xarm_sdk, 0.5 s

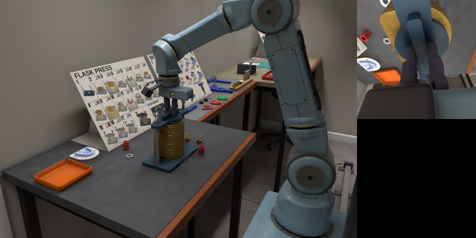R 498 4 160, 0 0 -100, -100 0 0, 14. Camera 4 786 483, 47 -81 -35, -86 -51 0
arm.set_servo_cartesian([497.5, 4.4, 160.0, 179.9, -0.1, -89.9])
arm.set_gripper_position(161)

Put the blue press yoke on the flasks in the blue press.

arm.set_servo_cartesian([496.6, 4.6, 158.2, 179.9, 0.0, -89.9])
arm.set_gripper_position(0)
